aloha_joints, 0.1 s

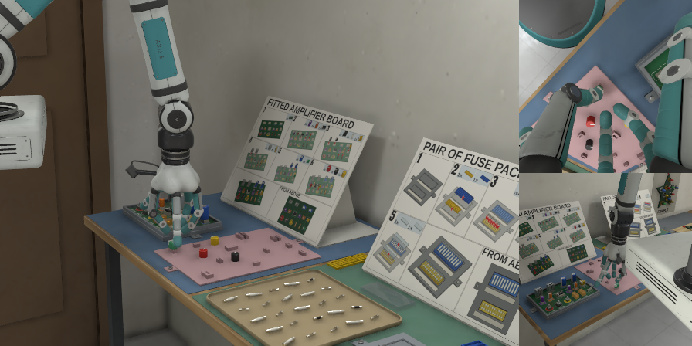R joints -14 39 128 18 13 -16, 426 108 54, -1 7 -100, 97 22 0, 24, tips 0 -20 147, 111 -36 131, 11 17 147, -11 16 147, -112 -37 130. Torso joints 761. Base. Camera 228 -1583 650, 21 94 -27, 98 -22 0
[-0.239, 0.679, 2.239, 0.307, 0.230, -0.285, 0.15, 0.000, -0.020, 0.147, 0.111, -0.036, 0.131, 0.011, 0.017, 0.147, -0.011, 0.016, 0.147, -0.112, -0.037, 0.130, 0.761, 0.000, 0.000, 0.000]

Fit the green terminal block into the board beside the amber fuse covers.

[-0.207, 0.678, 2.268, 0.324, 0.214, -0.432, 0.15, 0.000, -0.020, 0.147, 0.114, -0.037, 0.128, 0.011, 0.017, 0.147, -0.011, 0.016, 0.147, -0.113, -0.037, 0.129, 0.761, 0.000, 0.000, 0.000]
